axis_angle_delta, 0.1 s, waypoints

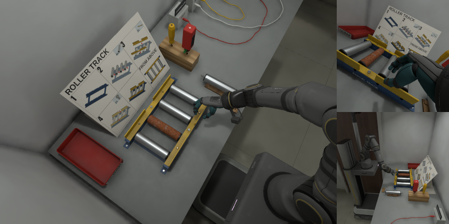R 435 -109 107, 10 39 -92, 99 1 11, 25, tips 12 20 105, 20 58 105, 6 58 105. Base. Camera 402 176 813, 19 -30 -94, -84 -54 0

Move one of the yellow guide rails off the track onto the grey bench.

position: -0.4 0.9 -0.2; rotation: -0.36 0.25 0.90 2.7; gripper: 2.6; thumb: 0.0 0.0 0.0; index: 0.0 0.0 0.0; middle: 0.0 0.0 0.0
base: 0.0 0.0 0.0
